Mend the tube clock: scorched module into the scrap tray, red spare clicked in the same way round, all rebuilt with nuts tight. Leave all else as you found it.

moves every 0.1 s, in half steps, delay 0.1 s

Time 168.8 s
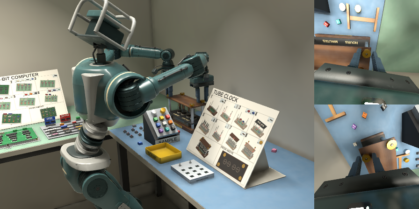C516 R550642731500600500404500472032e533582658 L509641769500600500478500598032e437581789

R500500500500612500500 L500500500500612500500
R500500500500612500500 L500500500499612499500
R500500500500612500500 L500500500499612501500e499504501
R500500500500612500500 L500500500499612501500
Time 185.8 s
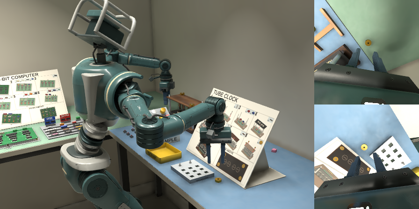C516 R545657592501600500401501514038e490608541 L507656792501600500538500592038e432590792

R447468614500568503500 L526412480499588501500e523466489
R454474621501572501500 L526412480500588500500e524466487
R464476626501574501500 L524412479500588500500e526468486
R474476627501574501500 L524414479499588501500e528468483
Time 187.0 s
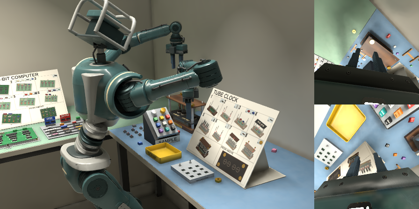C516 R528638669501600499514500599041e542575597 L522606778500600500573500431038e450572781

R505474633501574499500 L520534483500570500500e516518499
R516476630501572499500 L516566487499554501500e507532507
R528478627501570499500 L510586490499538501500e503536511
R533484619503566500500 L506596494500524500500
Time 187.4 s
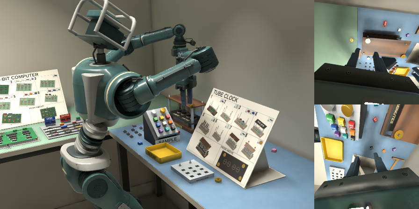C516 R529632697500600499563501577041e541568624 L526613774500600500530500405041e454575780

R533494605503558500500 L503590497501512499500
R526516569501538499500 L499572499499504499500
R515534535501520499500 L500550500
R508528511 L500524500
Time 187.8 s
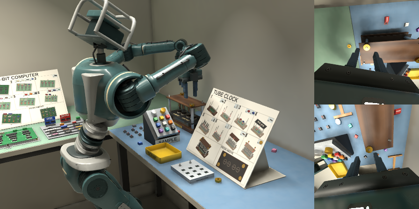C516 R535632718500600499589500545041e536570645 L527632774500600500518500402041e453585783

hold
hold
R501500501
hold
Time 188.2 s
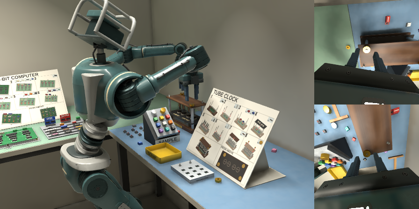C516 R536635719500600500590500543041e536571645 L527634774500600500519500402041e453585784

hold
hold
R500516500500520500495 L500516500500522500495
R501532501500538500500 L501530499500540500500
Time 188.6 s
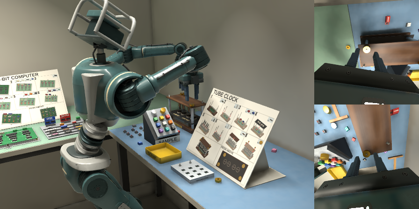C516 R536636719500600500592500539036e536571645 L527635774500600500513500401040e453586784

R501538501500530500500 L500536500500530500500e501508501
R501532501 L500530500e499506501
R500518500 L500518500500502500500
hold
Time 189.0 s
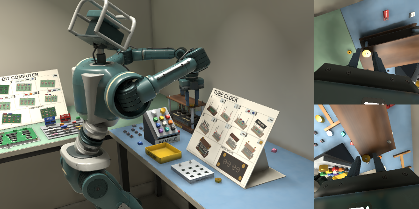C516 R536642719500600500597500526036e537573646 L527642773500600500499500400036e453588784

hold
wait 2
R500500500500500500478 L500500500500500500478
hold
hold
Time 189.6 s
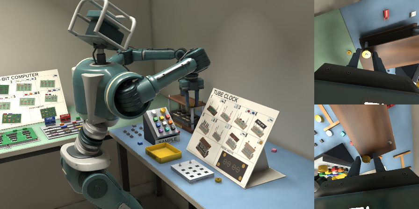C516 R536642719500600500596500526032e537573646 L527642773500600500499500400036e453588784

hold
hold
hold
hold
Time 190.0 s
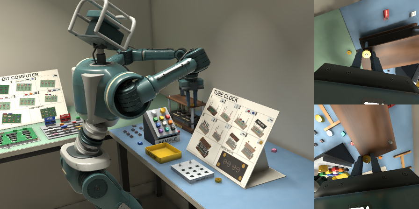C516 R536642719500600500596500526023e537573646 L527642774500600500499500400023e453588784

hold
R503500500500492500500 L500500500500492500500
R503500500500454500500 L500500500500454500500
R503500500500412500500 L500500500500412500500
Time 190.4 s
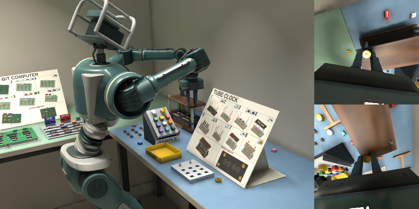C516 R536642719500600500595500532023e537574646 L527642774500600500505500400023e453588784

R503500500500390500500 L500500500501390499500e500492500
R503500500500384500500 L500500500503386500500
R503500500500384500500 L500500500501386501500
R504500501500384500500 L500500500501384501500e503492497
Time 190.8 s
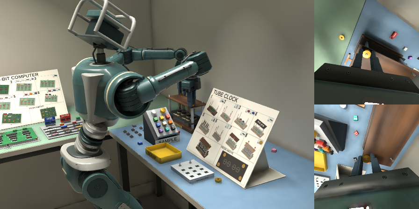C516 R536642719500600500544500590023e538577645 L527641774501600500574500433022e453587784

R504500501500384500500 L500500500501384501500
R504500501500386500500 L500500500501386501500
R503500503501386499500 L500500500501386501500e500490497
R503500503503384500500 L500500500501386501500
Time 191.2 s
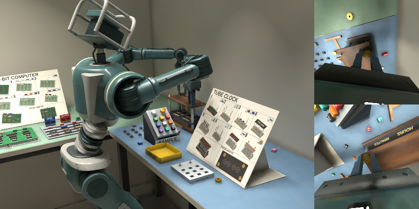C516 R536642719500600499464501593023e540580645 L527641774500600500599500511022e453586784

R501500501501384501500 L500500500501386501500
R501500501500386500500 L500500500500386500500e499492499
R501500501501386501500 L500500500501386499500
R501500501501386501500 L500500500503386500500
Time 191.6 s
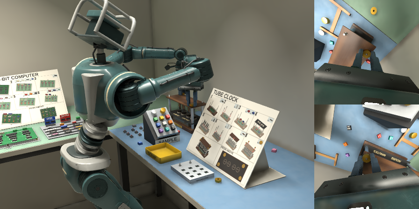C516 R536642719500600500406501535022e540583645 L527641773500600500559500581022e453585784

R501500501500386500500 L500500500501386501500e501488496
R501500501500386500500 L500500500500386500500
R501500501501386501500e501504499 L500500500501386499500
R501500501501386501500 L500500500501386499500
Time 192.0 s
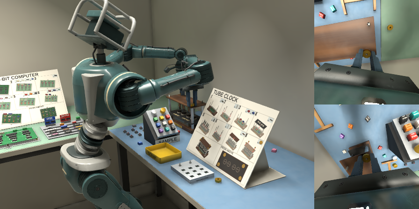C516 R536642719500600500417500445022e541586645 L527641773500600500469500595022e453582783

R501500501500386500500 L500500500501386501500e501488496
R501500501500386500500 L500500500501386501500
R501500501501386501500 L500500500501386499500
R503500503501386501500 L500500500501386499500e501486496
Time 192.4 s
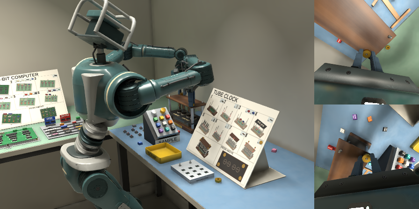C516 R536642719500600500475500403022e541587645 L527641773500600500414500550022e453581782

R503500503500384500500 L500500500500384500500
R503500503501386499500 L500500500500386500500
R503500503503386500500 L500500500501386501500e503486494
R503500503503386500500 L500498500501386501500
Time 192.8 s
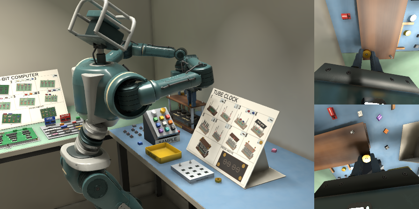C516 R536642719500600499555499417022e541589645 L527641773500600500405500469022e453579782

R503500503501386501500 L500498500501384501500
R503500503500394500500 L500498500501392499500e503486494
R503500503501432499500 L500500500501432499500
R501500504503474500500
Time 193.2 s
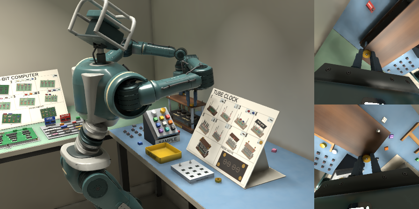C516 R536642719500600499598500480022e541591645 L527641773500600500454500411022e453576781

L501500501500496500500
hold
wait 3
R500500503501546499510 L500500500500546500510
R500500503501592499500 L500500500500592500500
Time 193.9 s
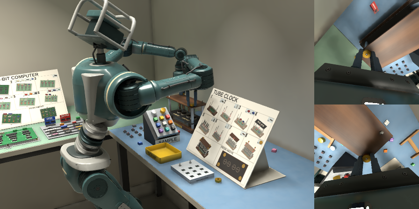C516 R536642719500600499599500485022e542591645 L527641773500600500459500409022e453575781

R501500501500614500500 L500500500500612500500e499510504
R500500500500614500500 L500500500500612500500
R500500500500612500500e499486499 L500500500499614501500
R500500500500612500500 L500502500499614501500
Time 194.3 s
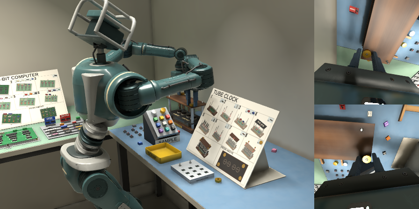C516 R536642719500600500554500416032e541589645 L527641773501600500405501470032e453579782

R500500500500614500500 L500500500500612500500e500508503
R500500500500612500500 L500500500500612500500
R500498500500612500500 L500500500500614500500
R500500500500612500500 L500500500499612501500e499506501
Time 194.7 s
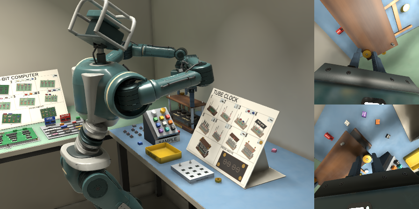C516 R536642719500600500485500401032e541588645 L527641773500600500409500541032e453580782

R500500500500614500500 L500500500499612501500
R500500500500614500500 L500500500500612500500
R500500500500612500500 L499502501500614500500e497506503
R500500500500612500500 L500500500499614501500
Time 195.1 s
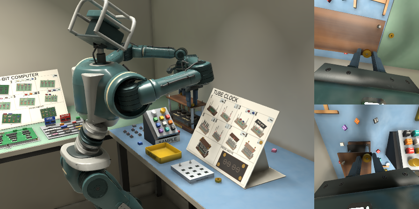C516 R536642719500600500412500453032e541586645 L527641774500600500478500598032e453583783

R500500500500614500500 L501498499499614501500
R500500500500614500500 L500500500500612500500
R499500501500612500500e496484501 L500502500500612500500e499504501
R500500500499612499500 L500500500500612500500
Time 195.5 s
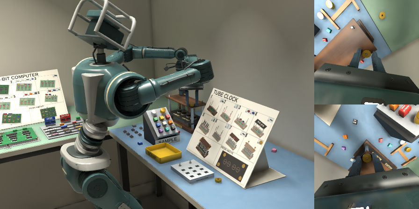C516 R536642719500600500403500523032e541584645 L527641774500600500549500587032e453585783

R500500500499612499500 L500498500499612501500
R500500500500614500500 L500500500499614501500e499506501
R500500500500614500500 L500502500499614499500
R501500499500612500500 L501500499499614499500
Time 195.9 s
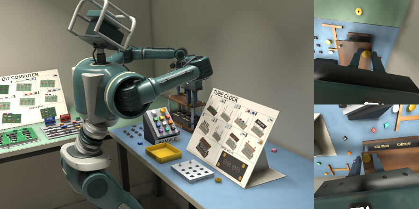C516 R536642720500600500451500587032e540581645 L527641774500600500597500524032e453586784

R500500500500612500500 L500500500500612500500e500502500
R500500500500614500500 L500500500500612500500
R500500500500614500500 L500500500499612501500
R500500500500612500500 L499500501499612501500
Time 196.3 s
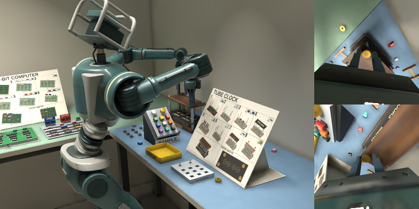C516 R536642719500600500541500591032e539578645 L527641773500600500577500436032e453587784

R500500500500612500500e491478503 L500500500500614500500e500502500
R500498500500604500500 L500500500500606500500
R500500500500566500500 L500500500500566500500
R500500500500526500500 L500500500500524500500
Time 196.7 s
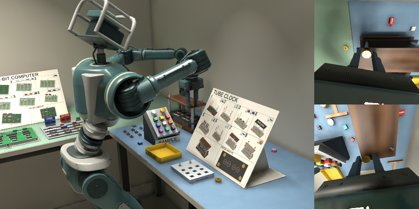C516 R536642719500600500590500543032e537574646 L527641774500600500517500401032e453588784

L500500500
hold
R500500500500492500482 L500500500500492500482
R500500500500452500500 L500500500500454500500
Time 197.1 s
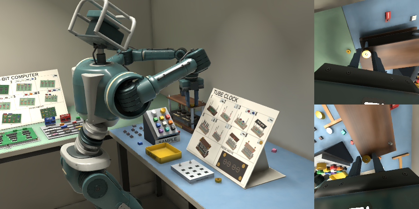C516 R536642719500600500595500532032e537574646 L527641773500600501506501400032e453588784

R500500500500412500500 L500500500500412500500e501492499
R503500500500392500500 L500500500500392500500
R503500500500386500500 L500500500501388499500
R503500500500386500500 L500500500501386499500e497492500
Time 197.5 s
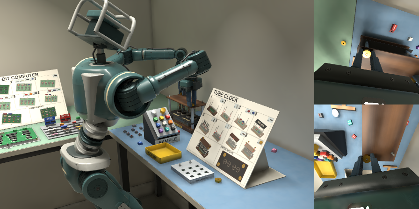C516 R536642719500600500565500576022e538576645 L527641774500600500556500417022e453587784

R504500501500386500500 L500500500500386500500
R504500501500386500500 L500500500500386500500
R504500501501386499500 L500500500500386500500e501492499
R504500501501386499500 L500500500500386500500
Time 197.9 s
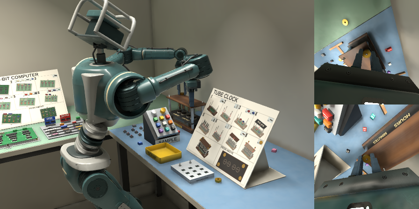C516 R535642719500600499488501599022e539580645 L527641773500600500599500485022e453587784

R504500504503386500500 L500500500501388501500
R504500504501386501500 L500500500501388501500e504490496
R504500504501386501500 L500500500503386500500
R503500506503386500500 L500500500501386499500
